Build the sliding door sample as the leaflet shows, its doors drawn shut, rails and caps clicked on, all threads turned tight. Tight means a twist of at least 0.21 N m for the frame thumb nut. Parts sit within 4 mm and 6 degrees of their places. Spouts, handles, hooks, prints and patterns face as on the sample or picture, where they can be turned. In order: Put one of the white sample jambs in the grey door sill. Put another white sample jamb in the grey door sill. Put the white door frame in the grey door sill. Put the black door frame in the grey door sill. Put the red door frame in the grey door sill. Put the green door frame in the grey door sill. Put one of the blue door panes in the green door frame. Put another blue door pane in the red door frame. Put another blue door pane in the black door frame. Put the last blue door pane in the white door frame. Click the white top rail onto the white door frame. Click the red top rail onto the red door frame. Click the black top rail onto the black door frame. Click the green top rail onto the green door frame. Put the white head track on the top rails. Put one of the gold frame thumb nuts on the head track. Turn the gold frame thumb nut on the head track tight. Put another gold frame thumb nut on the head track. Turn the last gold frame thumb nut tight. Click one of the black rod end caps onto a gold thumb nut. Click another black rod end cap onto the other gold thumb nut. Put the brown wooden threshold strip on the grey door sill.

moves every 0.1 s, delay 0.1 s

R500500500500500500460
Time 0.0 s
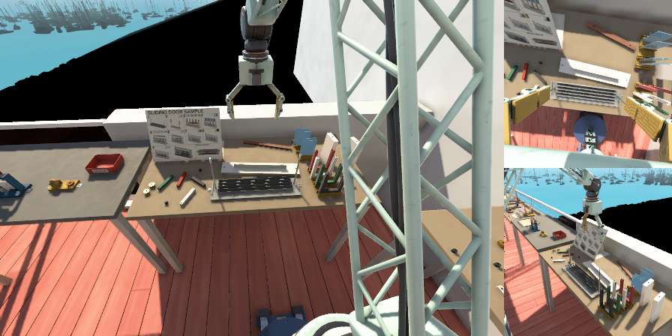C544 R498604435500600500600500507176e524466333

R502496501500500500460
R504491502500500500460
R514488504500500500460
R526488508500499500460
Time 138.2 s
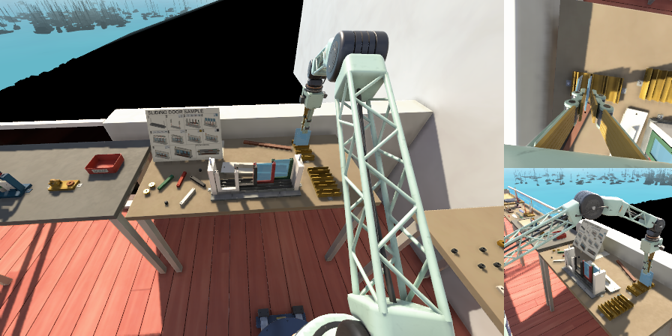C544 R575658501500600500508500400013e563533390

R501507496
hold
R500501499
hold
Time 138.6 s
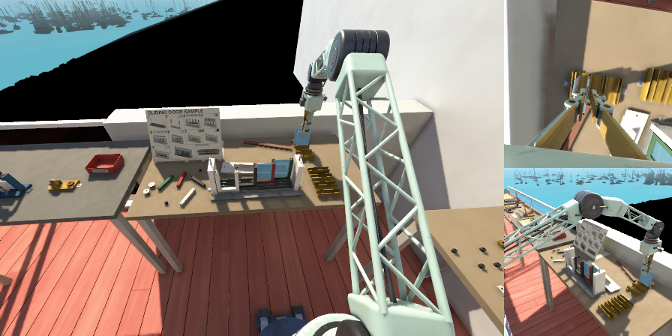C544 R575660499500600500508500400013e563532390

R500500500500500500487
hold
hold
hold
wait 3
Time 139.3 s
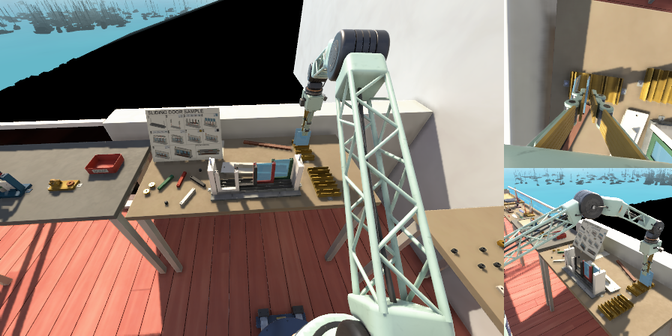C544 R575660499500600500508500400009e563532390

hold
hold
hold
R500493500
R499485500
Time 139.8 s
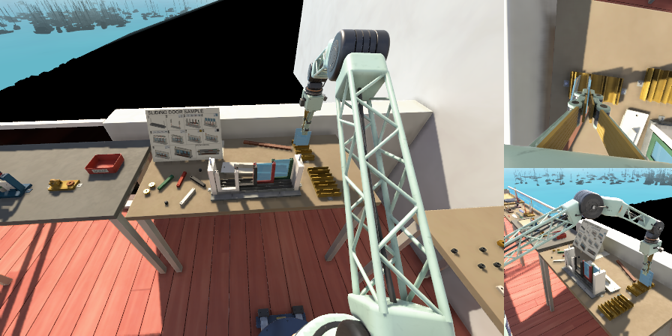C544 R575660499500600500508500400002e563532390

R497475497
R493470493
R484467483
R475469474499500501500
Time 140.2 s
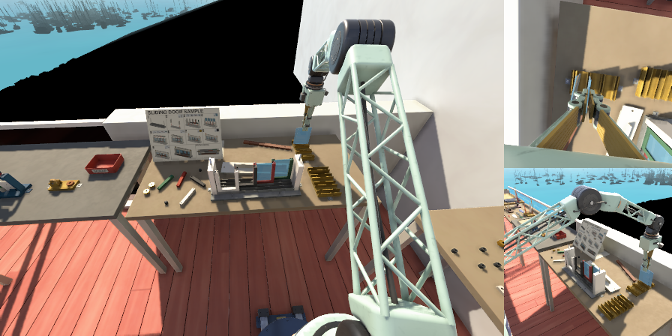C544 R574651498500600501508501400002e562525387

R469471468
R467475467498500501500
R466478466498500502500
R466479465
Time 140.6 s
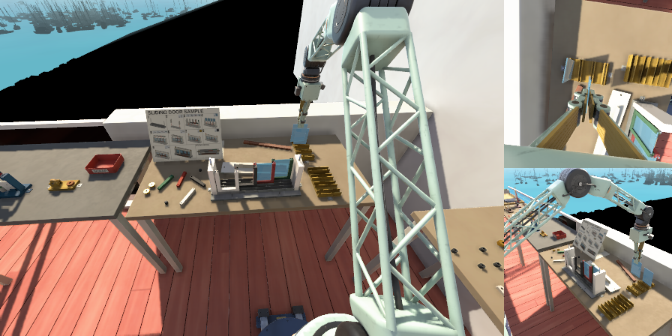C544 R561638485500600502508502400002e555506376

R466479464497500502500
R466481464497500502500
R465482464
R464482464498500502500
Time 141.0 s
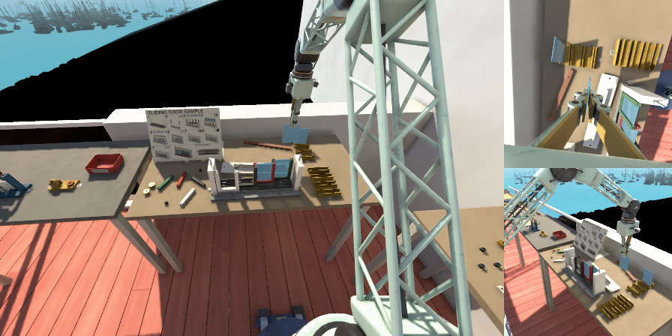C544 R546629469498600502507502400002e548490363

R464483464498500502500
R465484464
R464484464497500502500
R464484464497500503500
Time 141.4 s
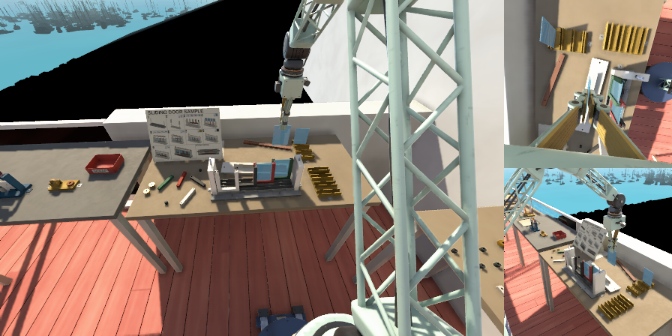C544 R531622453496600502507502400002e540477350

R465485464
R464486463498500502500
R463487463498500502500
R464488463
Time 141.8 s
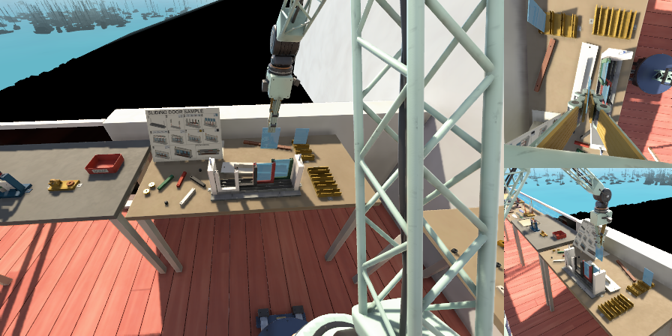C544 R515615436494600501507501400002e534467337

R464490463498499502500
R464493463498499503500
R466499466
R470505470498500502500
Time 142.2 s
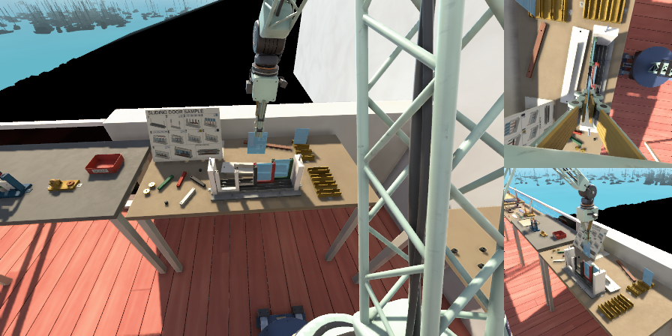C544 R500611420493600501508502400002e528459325

R480512481
R490517491
R496516498
R499509500
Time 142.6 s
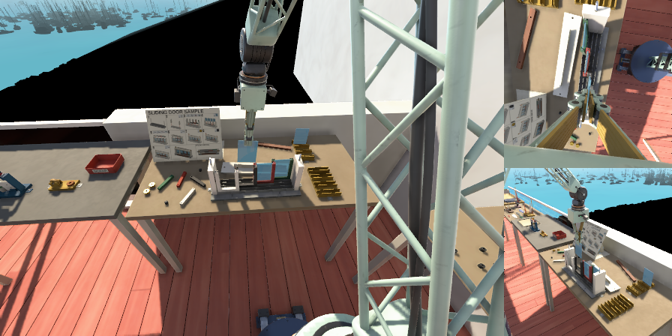C544 R490615411492600500507501400002e524458321

R500502500
hold
hold
hold
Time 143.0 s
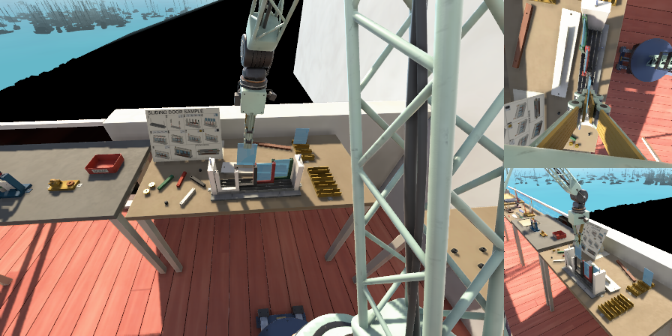C544 R490618410491600499507500400002e524459323

R500500500
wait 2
R499505500500500501500
R499509500
R499509500
